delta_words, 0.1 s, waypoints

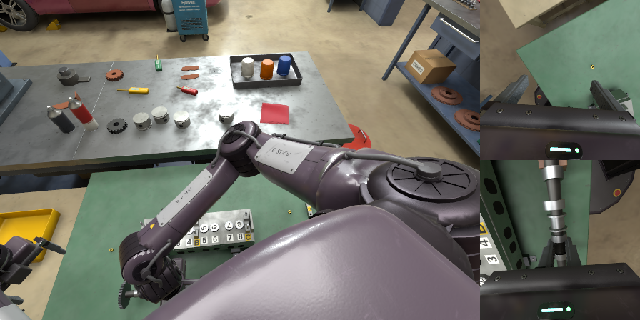R -160 713 71, 0 100 2, 10 2 -99, 17. L -495 608 90, 0 100 0, 41 0 91, 110. Base. Head -36 54. Camera 790, 0 81 59, 100 0 0

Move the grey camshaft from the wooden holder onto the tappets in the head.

R up 22 near 1 tipnear 2 close 17 L near 1 tipaway 0 B500500500 E501501
